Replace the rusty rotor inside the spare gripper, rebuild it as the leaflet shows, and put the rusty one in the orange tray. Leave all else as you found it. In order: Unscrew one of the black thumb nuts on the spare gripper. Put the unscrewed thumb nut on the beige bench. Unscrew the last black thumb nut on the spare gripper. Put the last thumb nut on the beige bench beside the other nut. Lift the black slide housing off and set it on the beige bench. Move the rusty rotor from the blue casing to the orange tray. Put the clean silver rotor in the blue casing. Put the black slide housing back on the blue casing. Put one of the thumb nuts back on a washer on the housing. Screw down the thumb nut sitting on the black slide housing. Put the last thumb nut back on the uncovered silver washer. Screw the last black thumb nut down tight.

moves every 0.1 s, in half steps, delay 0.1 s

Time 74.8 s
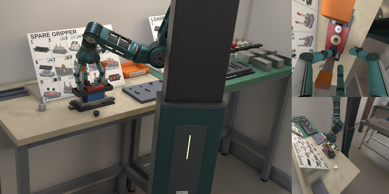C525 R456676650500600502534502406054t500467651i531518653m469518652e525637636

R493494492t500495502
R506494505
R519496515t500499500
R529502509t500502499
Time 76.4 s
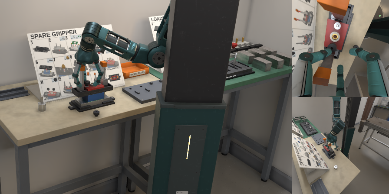C525 R455675648500600502534502406056t500463653i531518653m469518652e524636635

R490496520t500499501
R494498515t500503499
hold
Rt500503498
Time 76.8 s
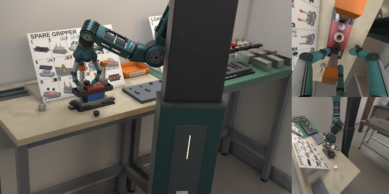C525 R453675651500600500535500406057t500461654i531518653m469518652e523636636

hold
hold
hold
R527502496
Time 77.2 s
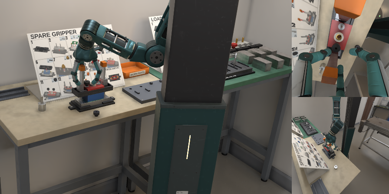C525 R453675651500600500535500406056t500464652i531518653m469518652e523636636

R552504491
R545512492
R517516498
R496516507t500500501
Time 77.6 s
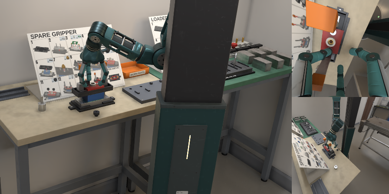C525 R460675650499600501535501406056t500463652i531518653m469518652e529638636

R485514515
R475514509
R470512498t500494503
R472512485t500492503
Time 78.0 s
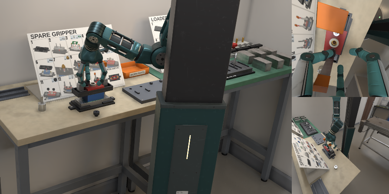C525 R458676652500600502534502406052t500469650i531518653m469518652e527637636

R478512477t500491503
R485504481t500491503
R493494492
R505494507t500495502
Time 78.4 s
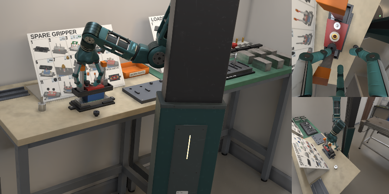C525 R455675648500600502534502406057t500463653i531518653m469518652e524636635

R519498516t500499500
R528500510t500503499
R531502501t500504498
R521510495
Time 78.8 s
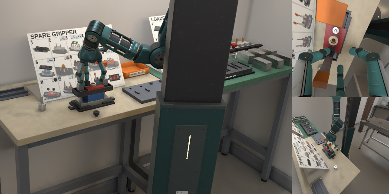C525 R459675650500600500535500406058t500461653i531518653m469518652e527637636

R505518498
R492516507t500502500
R483514511
R474514507
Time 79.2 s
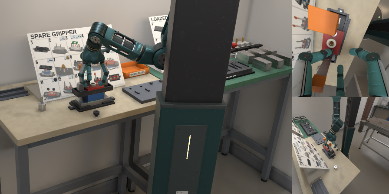C525 R460676651499600502534502406053t500468651i531518653m469518652e529638636

R469512495t500496502
R473512483t500494503
R478512477t500494503
R487502482t500494503
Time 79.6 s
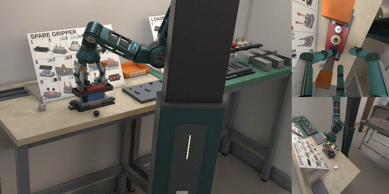C525 R456676650500600502534502406054t500467651i531518653m469518652e525637636

R494494490t500494503
R504494505t500495502
R517498515t500499500
R528500510t500502499
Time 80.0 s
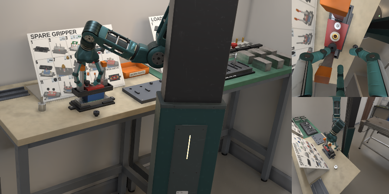C525 R456675649500600501535501406058t500460654i531518653m469518652e524637636

R532502499t500503498
R522510496
R505518498
R492516507t500501500
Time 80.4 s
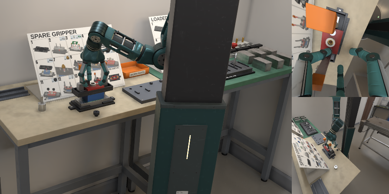C525 R461675650499600501535501406056t500463652i531518653m469518652e529638636

R485514512
R474514507
R468512497t500495503
R472512485t500493503
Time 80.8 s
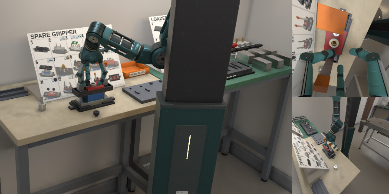C525 R458676652500600502534502406052t500469650i531518653m469518652e527637636

R478510477t500492503
R485502481t500492503
R491494491t500493503
R492494507t500495502
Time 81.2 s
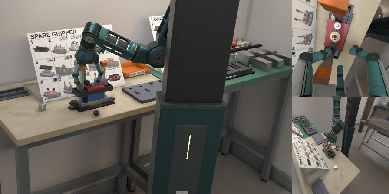C525 R455675649500600502534502406056t500463653i531518653m469518652e524636635

R490496520t500498501
R493498517t500503499
hold
hold
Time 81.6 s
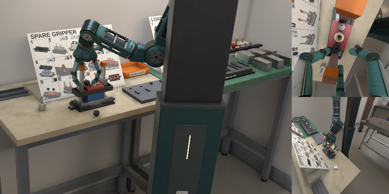C525 R453674651500600500535500406057t500461654i531518653m469518652e522636636

hold
Rt500501499
hold
R515502497
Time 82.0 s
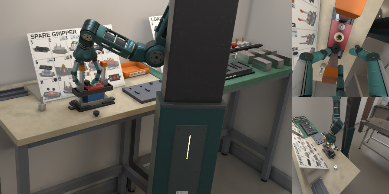C525 R453674651500600500535500406056t500464653i531518653m469518652e522636636

R543502491
R548506491
R530514495
R503514504
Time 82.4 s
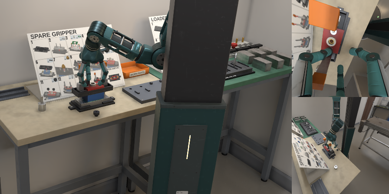C525 R460675650499600501535501406056t500464652i531518653m469518652e530638636

R489514512
R480512512t500499501
R473512504
R471510491t500493503
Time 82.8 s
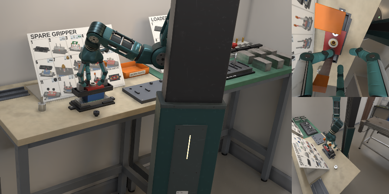C525 R458676652500600501534501406052t500470650i531518653m469518652e527637636

R474510480t500491504
R483506480t500491504
R490498488t500492503
R498494499
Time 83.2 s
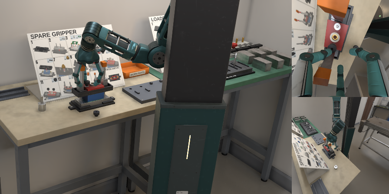C525 R455675648500600502534502406057t500462653i531518653m469518652e524636635

R510496512t500496501
R524500515t500502499
R531502505t500504499
R527506496
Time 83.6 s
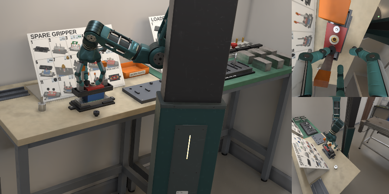C525 R458675650500600500535500406058t500460654i531518653m469518652e526637636

R513514496t500503499
R499516502
R490516511
R481514510t500501500
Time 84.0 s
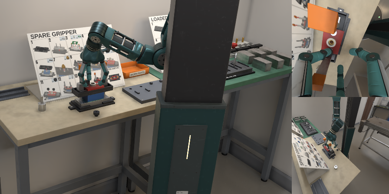C525 R460675651499600502535502406055t500464652i531518653m469518652e530638636

R472512501
R469510491t500495502
R474512480t500495503
R484506478t500494503
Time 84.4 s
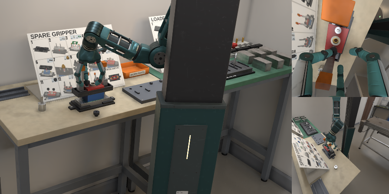C525 R456676651500600502534502406053t500467651i531518653m469518652e526637636

R491496486t500494503
R499494497t500495502
R511496513t500498501
R525498513t500501499
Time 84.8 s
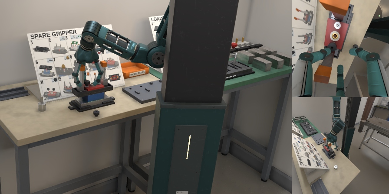C525 R456675649500600501535500406058t500461654i531518653m469518652e525637636

R532500503t500503499
R527506496
R511514497
R496516503
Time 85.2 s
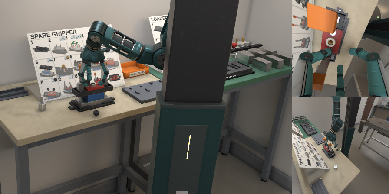C525 R461675650499600501535501406056t500463653i531518653m469518652e529638636

R488516510
R479514509
R471512503t500496501
R469512491t500493502
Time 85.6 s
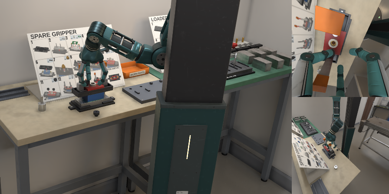C525 R458675652500600502534502406053t500469651i531518653m469518652e527637636

R474512480t500493502
R482506477t500492503
R491496486t500493503
R491494500
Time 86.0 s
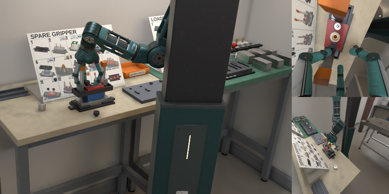C525 R455675649500600502534502406056t500463652i531518653m469518652e524636635

R489496517
R493498519t500502499
R497498510t500503499
Rt500503499
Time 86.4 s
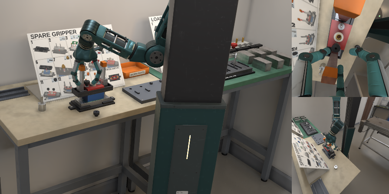C525 R453675651500600500535500406058t500461653i531518653m469518652e523636636

hold
hold
hold
R527502496
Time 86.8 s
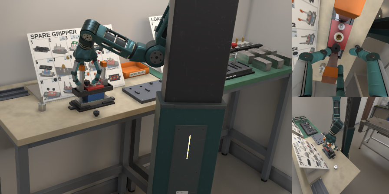C525 R453674651500600500535500406056t500463653i531518653m469518652e522636636

R552504491
R542510493
R517514498
R496514507t500501500
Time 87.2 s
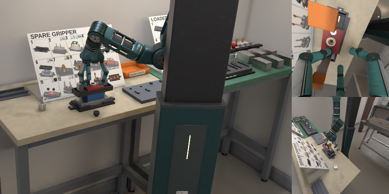C525 R460675650499600501535501406056t500463652i531518653m469518652e529638636

R486512513
R477512509
R471510499t500496502
R473510486t500494503
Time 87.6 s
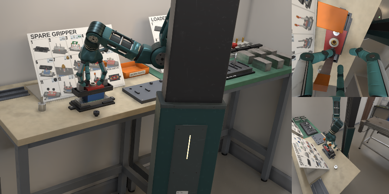C525 R458675651500600501534501406052t500469651i531518653m469518652e527637636

R479508480t500493503
R486502484t500493503
R493496492t500493502
R504494505
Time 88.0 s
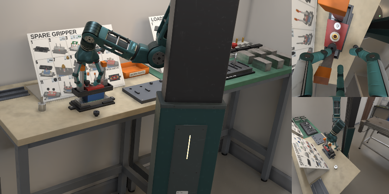C525 R455675649500600501534501406056t500463653i531518653m469518652e524636635

R519496516t500498500
R528502510t500503499
R530504500
R521508495t500503499
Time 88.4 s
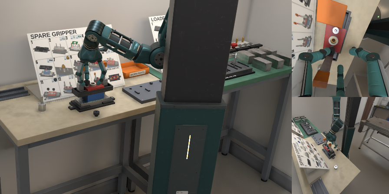C525 R460675650500600500535500406057t500462653i531518653m469518652e529638636

R505514498
R492514507
R483512511t500501500
R476512508t500499501
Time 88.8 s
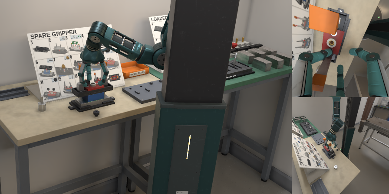C525 R460675651500600501535502406054t500466651i531518653m469518652e529638636

R470510498t500496502
R473510486t500495502
R480508478t500494503
R490500481
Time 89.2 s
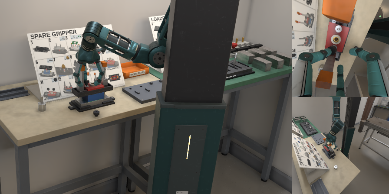C525 R455676650500600501534501406057t500462653i531518653m469518652e525637636

R497490492
R496490507t500503500
R493494519t500502499
R494498515t500502499
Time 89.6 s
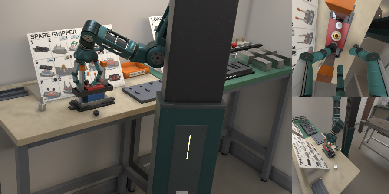C525 R454674650500600500535500406057t500462653i531518653m469518652e523636636

R496500507
hold
hold
hold
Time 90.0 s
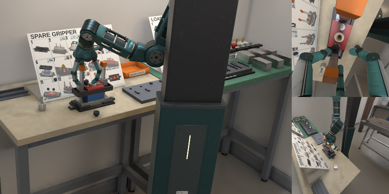C525 R453674651500600500535500406056t500464653i531518653m469518652e522636636

hold
hold
R501500498
hold
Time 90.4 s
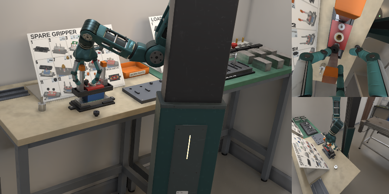C525 R453674651500600500535500406056t500464653i531518653m469518652e522636636

hold
hold
R502494501500496500500t500506500i495497500m504498500
R503492504500492500500
R503494506500486500500t500506500
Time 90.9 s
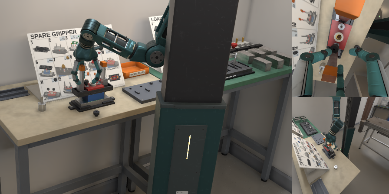C525 R454673651500600500537500407051t500466653i529517653m470517652e523636636

R504498509500480500500t500504500i496498500m504498500
R505498512500472500500t500502499i498499499m502499500
R505500512500466500500t500506498i493496498m506496498
R505500512500464500500t500501500i499500500m499500500
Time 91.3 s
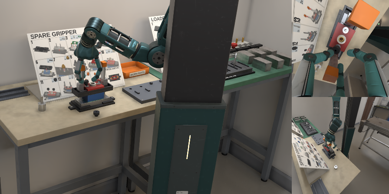C525 R455673653500600500552500415042t500472652i525514652m474515652e525637637

R504500513499464502500t500504499i495497499m504498499
R503500511499466502500t500498501i502501501m499500501
R502500510500466500500
R498500508500464500500t500497501
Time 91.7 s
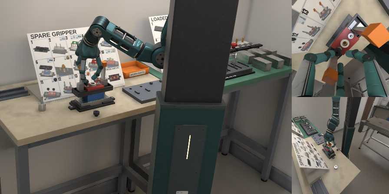C525 R455673655500600500573500431036t500474652i522513652m476514652e530638638

R498500508500464500500
R497500505500468500500
R497502505500472500500
R498508504499478502500
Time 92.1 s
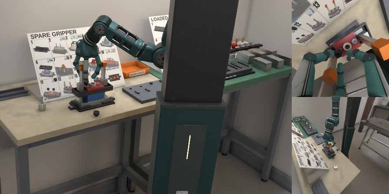C525 R455673657500600500588500452040t500472653i524514652m476514652e531638639

R501516503499486502500
R501522503500494500500
R502524501
R500516500
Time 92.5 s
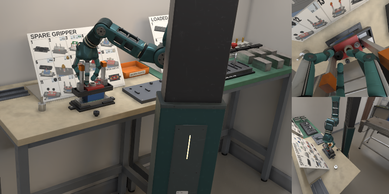C525 R455677657500600500592500460040t500472653i524514652m476514652e533638640

hold
R500500500
hold
Rt500503500i498499500m502499500
Rt500509500i493496500m507496500
Rt500512500i490494500m510494500
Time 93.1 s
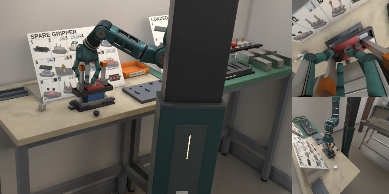C525 R455678657500600500591500460035t500475653i522513652m477513652e533639640

Rt500505500i493496500m507496500
Rt500504498i495497498m505497498
Rt500507496i492495495m508495495
Rt500511495i487493493m512493493
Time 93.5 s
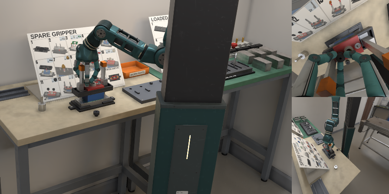C525 R455678657500600500591500460022t500481652i516510652m483510652e533639640

hold
Ri489493494
hold
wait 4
R500486500
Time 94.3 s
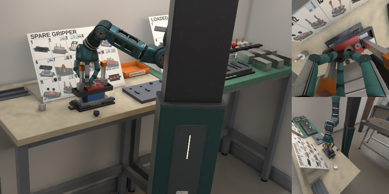C525 R455678657500600500591500460020t500482651i515509651m484509651e533639640

R500474500
R503474499500504500500
R504482500500508500500
R504490500500512500500
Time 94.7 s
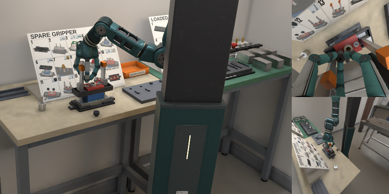C525 R455674657500600500591500459020t500482651i515509651m484509651e532638640

R504496502500516500500
R505500503500516500500
R506500501500516500500
R508500502500516500500
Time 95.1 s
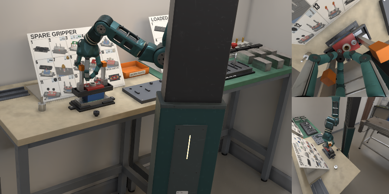C525 R456673658500600500586500449020t500482651i515509651m484509651e532638640

R508498502500516500500
R506498501500516500500
R506500501501516498500
R508500497501516498500
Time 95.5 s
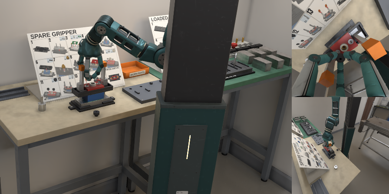C525 R457673658500600500579500439020t500482651i515509651m484509651e533638639

R512500490500516500500m512492494
R523500474500510500500
R533502454500506500500
R541506443
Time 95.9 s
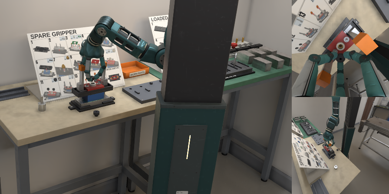C525 R460673656500600500573500431020t500482651i515509651m484509652e535639638

R548510444500502500500
R554524458m511492493
R555542477498502499500m511492493
R553558494498504499500t500508496m511492493
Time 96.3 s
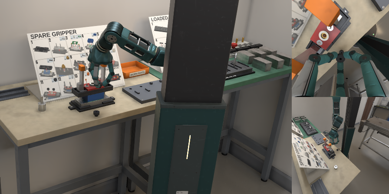C525 R472677644500600501571501430020t500482651i515509651m484509651e549640637

R548568503m511492494
R532578503m511492494
R515578501m511492494
R504564500m511492494
